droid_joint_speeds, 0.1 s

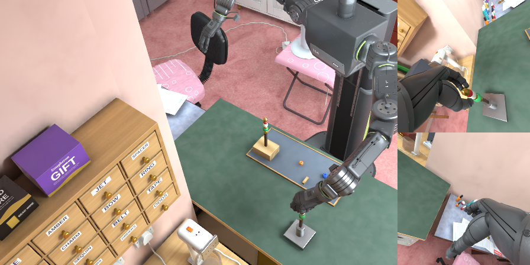R joints 0 107 13 121 89 -61 39, 456 -350 316, 0 0 -100, 100 0 0, 81, tips 13 -10 103, 18 89 104, 3 90 105, -11 90 102, -24 88 86. L joints 93 49 -96 37 124 -66 -56, 644 445 212, 0 0 -100, -80 60 0, 23, tips 13 -21 105, 20 -57 105, 5 -57 105, -8 -34 56, -18 -32 50. Torso joints 770. Base. Camera 1162 920 1433, -26 -60 -76, -83 53 -14

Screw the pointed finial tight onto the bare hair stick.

[0.01, -0.01, -0.01, 0.00, 0.00, -0.01, -0.01, 0.00, 0.000, 0.000, 0.000, 0.000, 0.000, 0.000, 0.000, 0.000, 0.000, 0.000, 0.000, 0.000, 0.000, 0.000, 0.000, 0.20, 0.03, -0.01, 0.07, -0.08, -0.13, 0.13, 0.67, 0.000, 0.029, 0.003, -0.006, -0.034, -0.002, 0.000, -0.047, -0.001, 0.000, 0.000, 0.000, 0.000, 0.000, 0.000, 0.001, 0.000, 0.000, 0.00]
